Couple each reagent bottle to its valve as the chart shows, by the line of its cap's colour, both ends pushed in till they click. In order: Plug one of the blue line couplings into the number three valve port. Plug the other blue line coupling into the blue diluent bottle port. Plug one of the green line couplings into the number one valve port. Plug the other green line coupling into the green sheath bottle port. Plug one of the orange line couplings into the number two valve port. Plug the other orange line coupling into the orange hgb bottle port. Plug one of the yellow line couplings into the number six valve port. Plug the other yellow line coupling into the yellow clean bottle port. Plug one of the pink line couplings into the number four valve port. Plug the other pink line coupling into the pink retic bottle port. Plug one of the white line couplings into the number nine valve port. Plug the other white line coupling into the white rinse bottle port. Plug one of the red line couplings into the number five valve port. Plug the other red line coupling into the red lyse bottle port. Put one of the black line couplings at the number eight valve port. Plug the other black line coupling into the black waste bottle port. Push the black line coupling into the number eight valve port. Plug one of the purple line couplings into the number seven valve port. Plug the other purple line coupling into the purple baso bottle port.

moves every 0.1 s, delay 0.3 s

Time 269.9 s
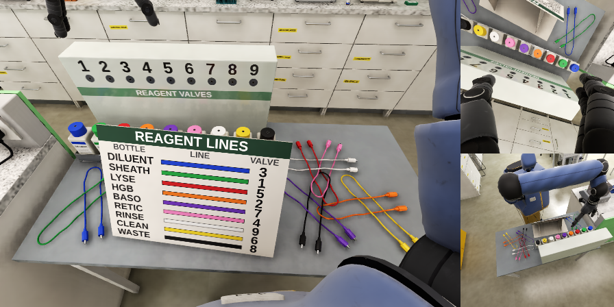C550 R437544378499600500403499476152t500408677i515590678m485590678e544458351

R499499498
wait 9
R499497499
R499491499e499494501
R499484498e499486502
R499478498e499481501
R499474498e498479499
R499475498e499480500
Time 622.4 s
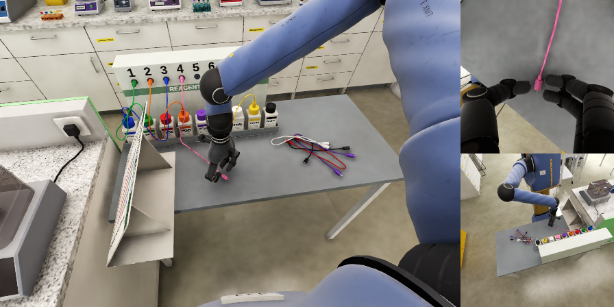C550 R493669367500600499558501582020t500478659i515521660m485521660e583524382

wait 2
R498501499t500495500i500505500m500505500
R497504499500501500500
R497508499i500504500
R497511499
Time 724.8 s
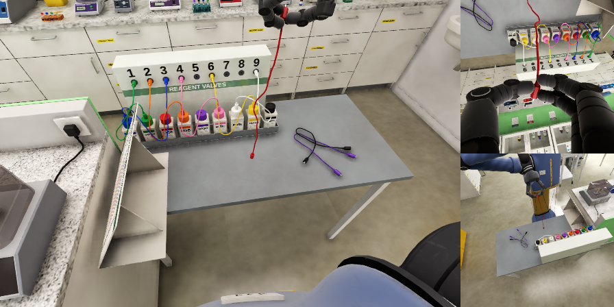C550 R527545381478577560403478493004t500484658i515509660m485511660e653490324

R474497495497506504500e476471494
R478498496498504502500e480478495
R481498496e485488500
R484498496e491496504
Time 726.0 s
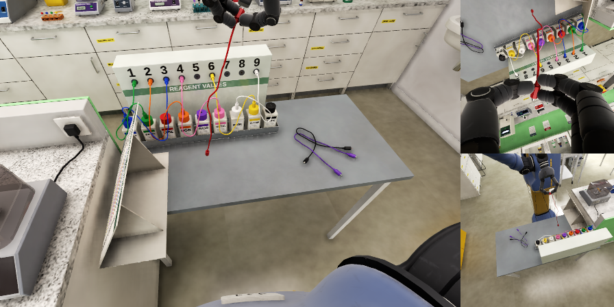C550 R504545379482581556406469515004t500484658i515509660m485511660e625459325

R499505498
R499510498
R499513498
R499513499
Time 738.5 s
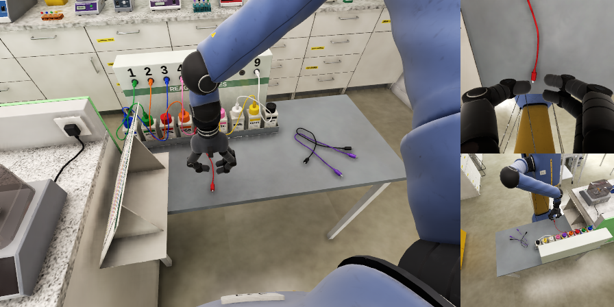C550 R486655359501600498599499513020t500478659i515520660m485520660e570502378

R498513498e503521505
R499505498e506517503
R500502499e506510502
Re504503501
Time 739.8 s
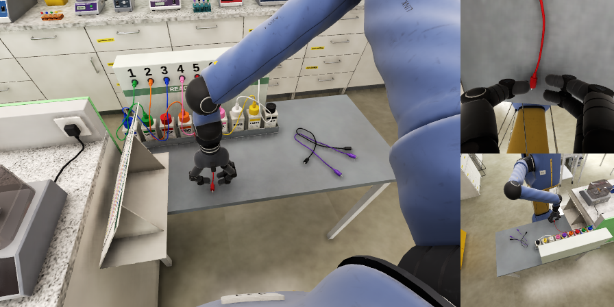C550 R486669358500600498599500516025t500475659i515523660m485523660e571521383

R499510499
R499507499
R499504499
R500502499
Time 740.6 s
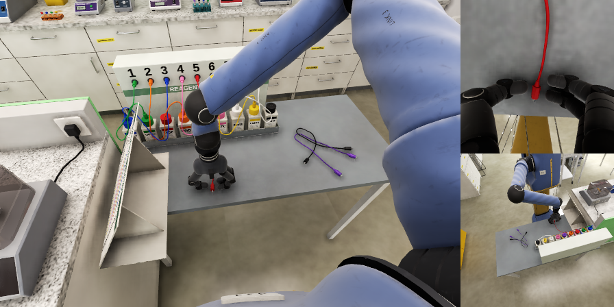C550 R485677358500600500599500514030t500473658i515525660m485525660e568528385

R503498499500495500500e510508500
Rt500503500i500495500m500495500
Rt500502500i500496500m500495500
Rt500502500i500496500
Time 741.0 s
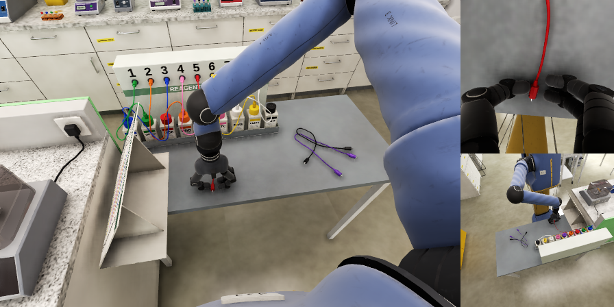C550 R486677358500600500598500519021t500478658i515521660m485522660e569529385

R499499499t500503500i500495500m500495500
Rt500504500m500495500
Rt500504500i500496500
Rt500499500i500495500m500500501
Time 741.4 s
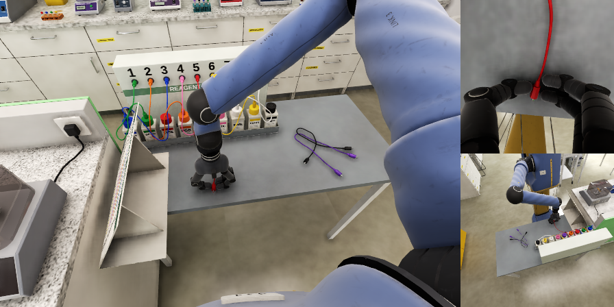C550 R486677358500600500598500520014t500480659i515517660m485517660e570529385

Ri500495500m500501500
Ri500495500
Ri500495500
Ri500495500
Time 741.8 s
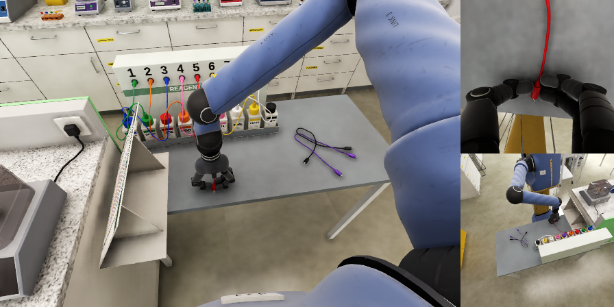C550 R486677358500600500598500520010t500481659i515512660m485514660e570529385

Ri500494500
Rt500502500i500499500
Rt500507497i500497497m500496498
Rt500511495i500494495m500492496
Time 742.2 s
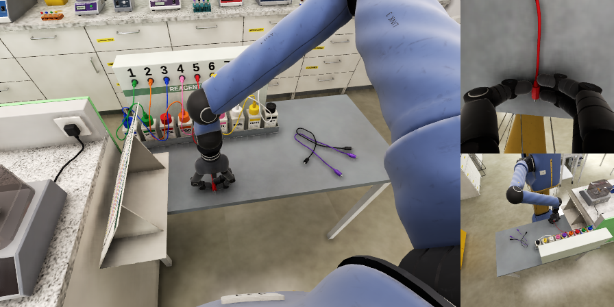C550 R486677358500600500598500520009t500480659i515508661m485515660e570529385

R499498499t500514493i500490494m500489495e504506500
R499495499e507509500
R500492499e506504499
R500490499e506497499
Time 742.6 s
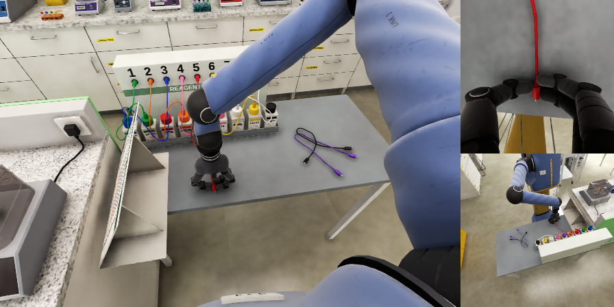C550 R486677358500600500598500520006t500482658i515508660m485515660e570529385

R499488499t500512493i500489494m500489495e503495498
R499488499
R500491499
R500494499
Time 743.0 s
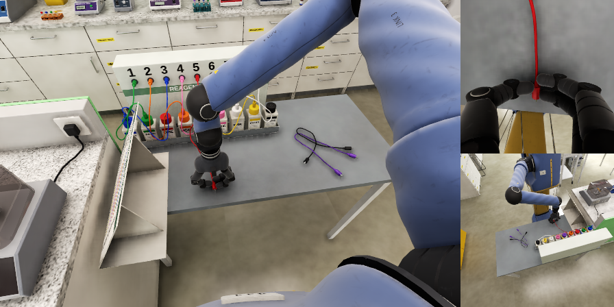C550 R486674358500600500598500520005t500483658i515508660m485514660e572530385

R499497499500500499500
hold
hold
hold
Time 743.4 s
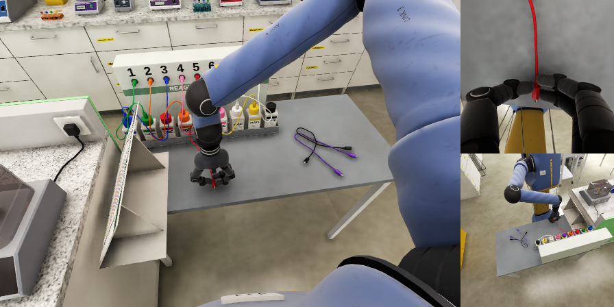C550 R486670358500600500598500520005t500483658i515508661m485514660e573527384

R500496499
R499492499
R497486500502499501500
R494480501505498502500
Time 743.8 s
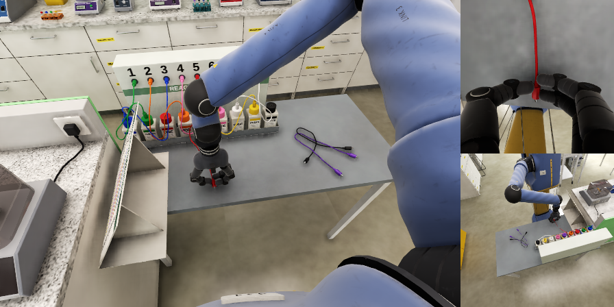C550 R486670358501600500598499520005t500483658i515508661m485514660e572527384

R487475505510497505500
R480472508515495508500
R474471514521492511500e496484497
R471473518525491513500e493488498
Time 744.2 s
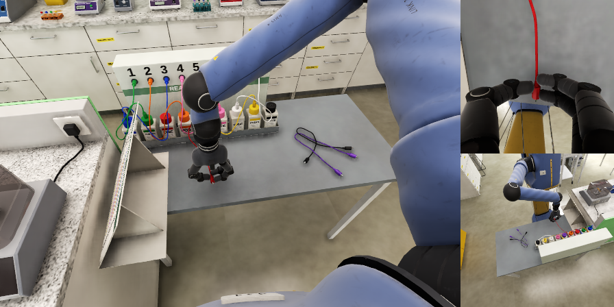C550 R483662360496600508597502523005t500483658i515508661m485514660e573521383

R471474522527490515500e498498499
R472475525527490515500
R474475528527491515500
R475477529526493515500
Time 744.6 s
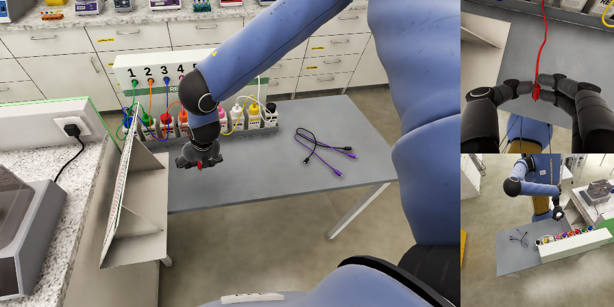C550 R472652368479591535593508535005t500483658i515508661m485514660e570516382

R479480526522496513500
R483484522518499510500e525531502
R483486520515500508500e527533501
R478483525516504508500e520542502
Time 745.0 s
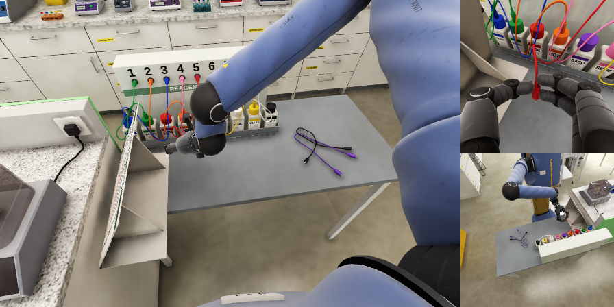C550 R459640383456563564586510550005t500483658i515508661m485514660e577525383

R475480532519508508500e492525505
R476482529517510506500e478520505
R479485520512509504500e476522505
R480487514509508503500
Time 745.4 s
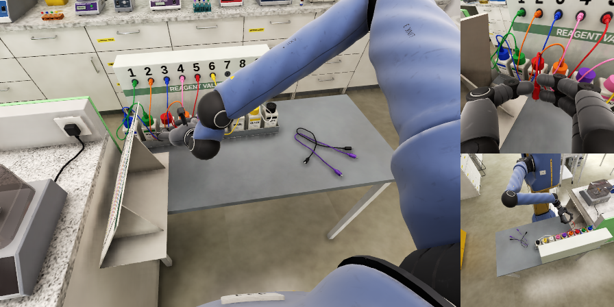C550 R451632397455540580588506547005t500483658i515508661m485514660e582542385

R479487515510508503500
R481492520511509503500
R479493525514510502500
R483502523513508502500
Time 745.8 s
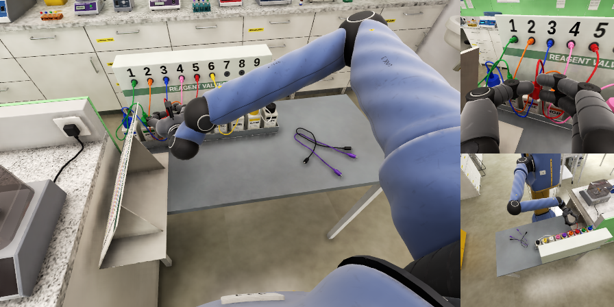C550 R445627406464528589593504536005t500483658i515508661m485514660e580559385

R489508517512505503500
R495508511509503502500
R498507506506501501500
R499504502
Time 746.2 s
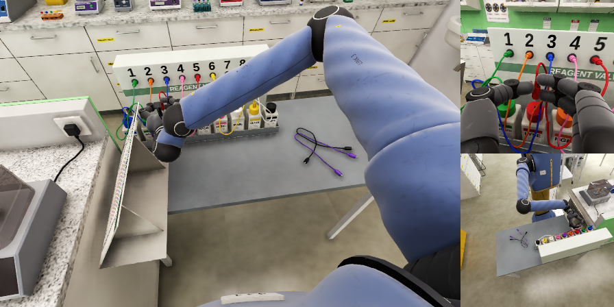C550 R439626416474510596597502526005t500483658i515508661m485514660e561557387

R499501500
hold
hold
hold
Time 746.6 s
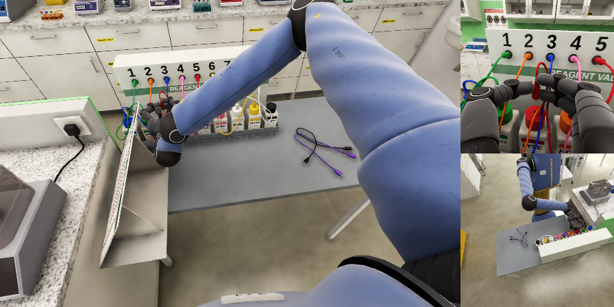C550 R438629419475502597597502525005t500483658i515508661m485514660e549550388

hold
R499502501501500500500
R500506503503500500500
R499509503503500500500
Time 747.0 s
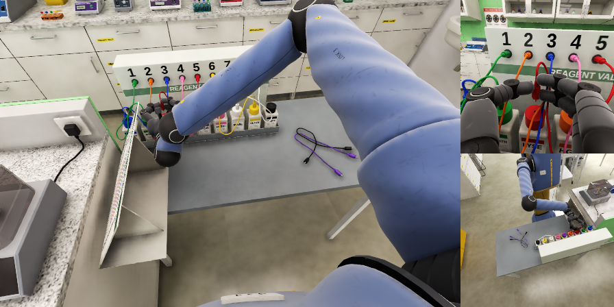C550 R438629419476502597597501524005t500483658i515508661m485514660e549551388

R499510502502500500500
R500509501
R501506499
R504504497
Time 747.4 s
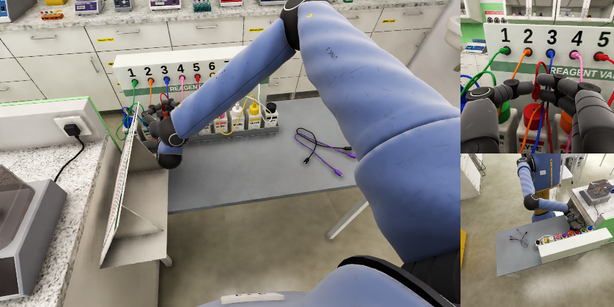C550 R438632421475499597597501525005t500483658i515508661m485514660e544549387

R506502495
R507500493
R508499493e503496500
R509499493
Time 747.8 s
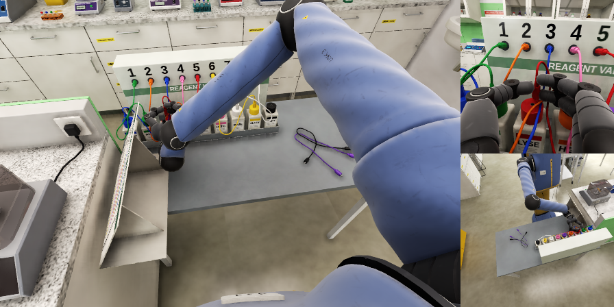C550 R440635420476498597597501524005t500483658i515508661m485514660e543550387

R508499493
R506498496501500500500
R502496498
R497493499
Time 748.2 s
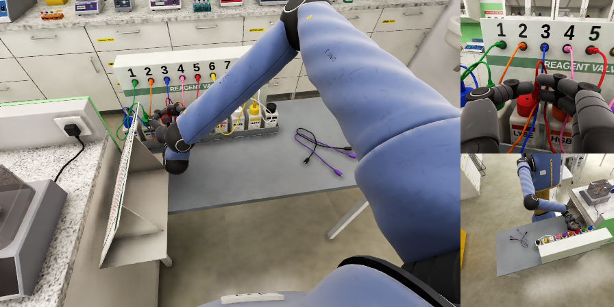C550 R443636418476499597597501524005t500483658i515508661m485513660e545549387

R493490501
R489489502
R486490502
R487491501
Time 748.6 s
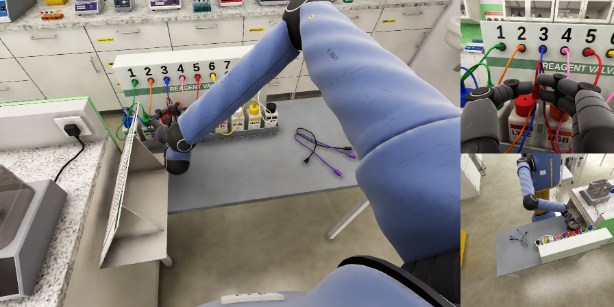C550 R444634417476498597597501524005t500483658i515508661m485513660e546549387

R491493500
hold
R498497499
hold
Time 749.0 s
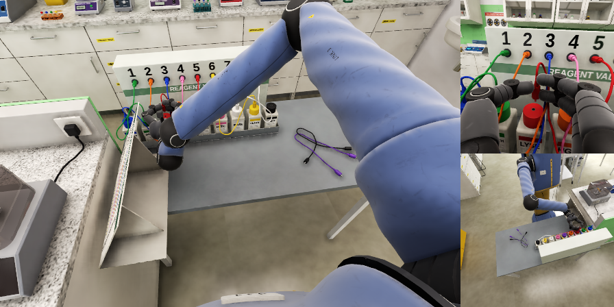C550 R439630419476498597597500524005t500483658i515508661m485513660e546550387

hold
R499501498t500515492i500487493m500488494
R500504497500500499500t500517490i500485491m500486492
R500507495t500518489i500484490m500485491
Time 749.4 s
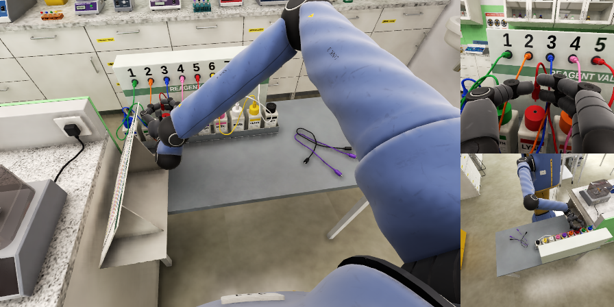C550 R438629419476498597597501524005t500483658i515508661m485513660e545549387

R500508495500500499500
R500507496t500515491i500487492m500487493
R500505497t500513493i500488493m500489494
R499503498
